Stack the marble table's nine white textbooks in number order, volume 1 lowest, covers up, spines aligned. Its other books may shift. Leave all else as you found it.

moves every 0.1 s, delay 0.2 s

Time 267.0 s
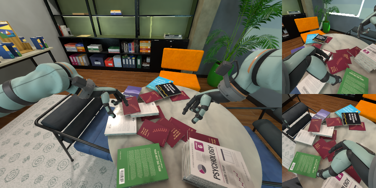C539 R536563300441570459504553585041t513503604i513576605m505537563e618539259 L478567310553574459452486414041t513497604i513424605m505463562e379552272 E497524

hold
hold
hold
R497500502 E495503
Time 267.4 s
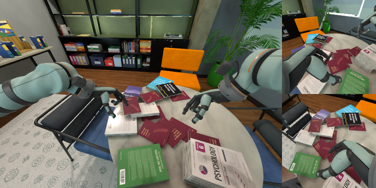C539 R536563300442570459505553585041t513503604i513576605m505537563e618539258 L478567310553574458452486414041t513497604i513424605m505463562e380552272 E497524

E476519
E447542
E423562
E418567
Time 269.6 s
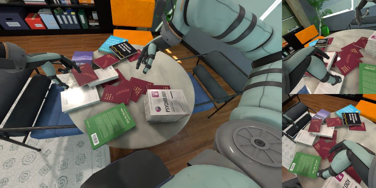C556 R503557313462570440472553580041t513503604i513576605m505537563e595533307 L445569307540592493476503403041t513497604i513424605m505463562e373548233 E474543

L499513510510507513500
L498514510510507513500
L498514510510506513500
L499513510510506513500
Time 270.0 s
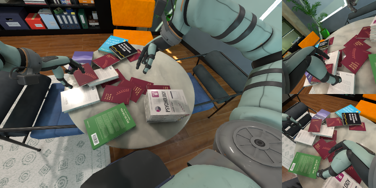C556 R503557313462570440472553580041t513503604i513576605m505537563e595533307 L444574312520598504465511407041t513497604i513424605m505463562e374550236 E474543

L499513510510507513500
L499514510510507513500
L499514510510506512500
L499514510510506512500
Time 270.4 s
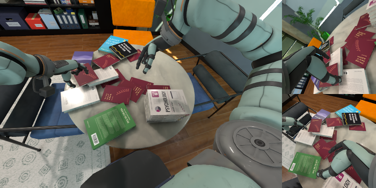C556 R503557313462570440472553580041t513503604i513576605m505537563e595533307 L444580317501598519452517414041t513497604i513424605m505463562e376554239 E474543

L498515510510507513500
L498515510510507513500
L498515510510506513500
L499514510510506513500
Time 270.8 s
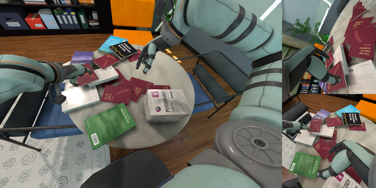C556 R503557313462570440472553580041t513503604i513576605m505537563e595533307 L443586322485593534440519422041t513497604i513424605m505463562e378559241 E474543

L498515510510507513500
L498515509510507513500
L498514509510506512500
L498513508509505511500
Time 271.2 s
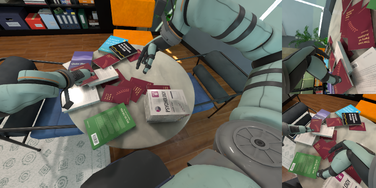C556 R503557313462570440472553580041t513503604i513576605m505537563e595533307 L443592327471581550429517432041t513497604i513424605m505463562e380564242 E474543

L498510507506504508500
L498507504504503505500
L499504502
hold
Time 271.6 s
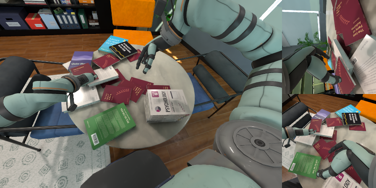C556 R503557313462570440472553580041t513503604i513576605m505537563e595533307 L442596330464570562422513439041t513497604i513424605m505463562e382569242 E474543

L498501501500500500500
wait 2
L498507501
L498515502
L497522502
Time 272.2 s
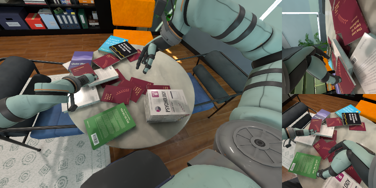C556 R503557313462570440472553580041t513503604i513576605m505537563e595533307 L442597330464569563421513440041t513497604i513424605m505463562e382570241 E474543

L497524503
L496519504
L496512504
L494506506
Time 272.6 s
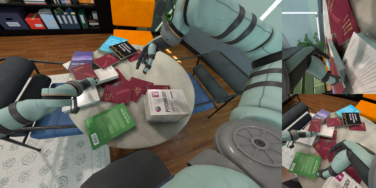C556 R503557313462570440472553580041t513503604i513576605m505537563e595533307 L442605331464569563421513440041t513497604i513424605m505463562e384575240 E474543

L493503509499500501500
L492502512498500502500
L491502513498500502500
L490502514
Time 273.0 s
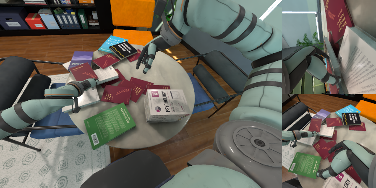C556 R503557313462570440472553580041t513503604i513576605m505537563e595533308 L440608334463569562421512440041t513497604i513424605m505463562e384575241 E474543

L490501515499500501500
L490500516
L489500516
L491501513
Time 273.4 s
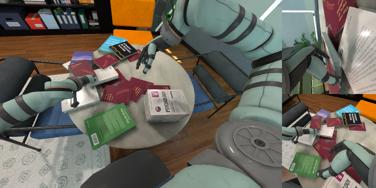C556 R503557313462570440472553580041t513503604i513576605m505537563e595533307 L436609340461569561421509440041t513497604i513424605m505463562e386572244 E474543

L494500510
L496501505
hold
hold
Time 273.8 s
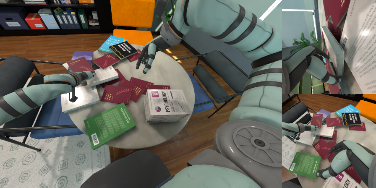C556 R503557313462570440472553580041t513503604i513576605m505537563e595533307 L433609346461569561421509440041t513497604i513424605m505463562e387570247 E474543

hold
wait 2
L498502502
L497503502
hold
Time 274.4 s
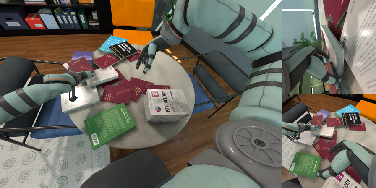C556 R503557313462570440472553580041t513503604i513576605m505537563e595533307 L432609346461569561421509440041t513497604i513424605m505463562e387570247 E474543

hold
L497501503
L495501507501500499500
L493500510502500497500
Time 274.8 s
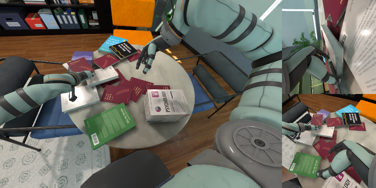C556 R503557313462570440472553580041t513503604i513576605m505537563e595533307 L432609346461569561421509440041t513497604i513424605m505463562e387570247 E474543

L493499513503500497500
L492499515502500498500
L492500516
L491501516
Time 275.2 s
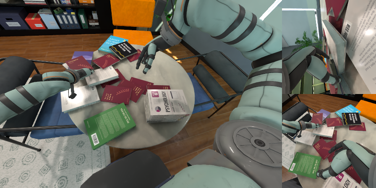C556 R503557313462570440472553580041t513503604i513576605m505537563e595533307 L429609351463569563421513440041t513497604i513424605m505463562e388570248 E474543

L491501515
L493501512
L496501508
L498500503
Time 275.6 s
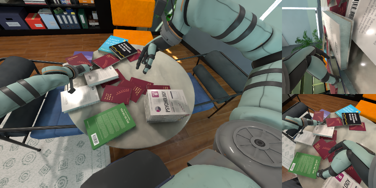C556 R503557313462570440472553580041t513503604i513576605m505537563e595533307 L426609358464569563421514440041t513497604i513424605m505463562e390567252 E474543

L501500498i500501500
L504498493
L507495491
L507488490
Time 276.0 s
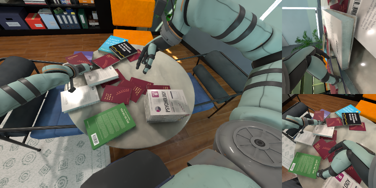C556 R503557313462570440472553580041t513503604i513576605m505537563e595533307 L427608358464569563421514440041t513497604i513424605m505463562e391566253 E474543

L507481491
L505483494
L503488496e499491502
L501494498e500493503
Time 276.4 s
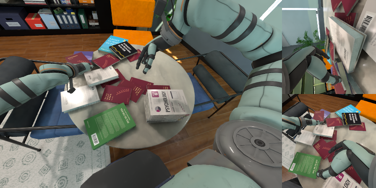C556 R503557313462570440472553580041t513503604i513576605m505537563e595533307 L430602354464569563421514440041t513497604i513425605m505463562e388566251 E474543

L499499500
hold
hold
R495505506501498500500 L498501500499499497500
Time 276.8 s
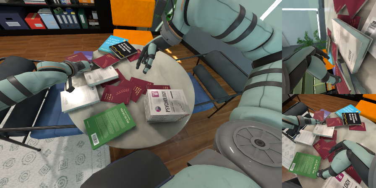C556 R503557313462570440472553580041t513503604i513576605m505537563e595533307 L431599352464569563421514440041t513497604i513425605m505463562e387563251 E474543

R490511514501496501500 L498501500498497495500
R485518524502494501500 L497501500496494492500
R481524533504492501500 L496501499494492489500
R478528537504491502500 L496501499493491487500
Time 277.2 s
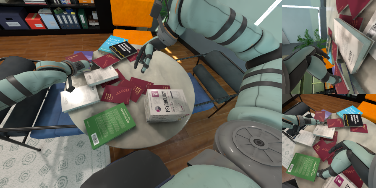C556 R501560318464571439468552579041t513503604i513576605m505537563e593535309 L431599352465572560424516437041t513497604i513425605m505463562e387563251 E474543

R476531539504491502500 L496501499492491487500
R476532539505490502500 L496501498492491487500
R477531540505490503500 L496501498493491486500
R477531540505491503500 L495501498493490486500
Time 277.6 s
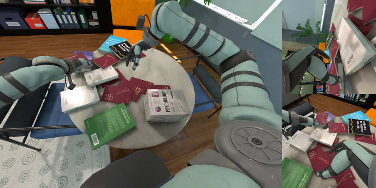C556 R492573334471573438455547576041t513503604i513576605m505537563e582547317 L430600351473584547437522425041t513497604i513425605m505463562e387563251 E474543

R476531540506491502500 L495502498492490486500
R476532540506490502500 L496502498492491486500
R477531539505490502500 L496502498493491486500
R478530538505491502500 L495501498493490486500
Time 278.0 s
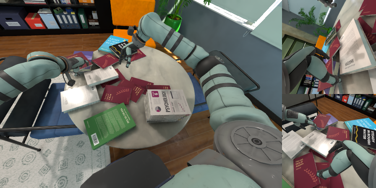C556 R483586351478576439442540571041t513503604i513576605m505537563e567558322 L429600349486593534455524414041t513497604i513425605m505463562e387563250 E474543

R479528535505492502500 L495502498492490487500
R484521526504494502500 L495502498492491487500
R489514517503496501500 L495502498492491486500
R494507509 L495502498493490486500
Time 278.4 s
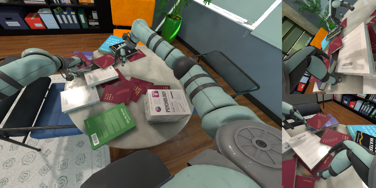C556 R475599366484579441431534564041t513503604i513576605m505537563e546563323 L428601347502598522473521406041t513497604i513425605m505463562e387563250 E474543

L495502498493490487500
R499501501501500500500 L496502498492491486500
L496502498492491486500
L495503498493490487500
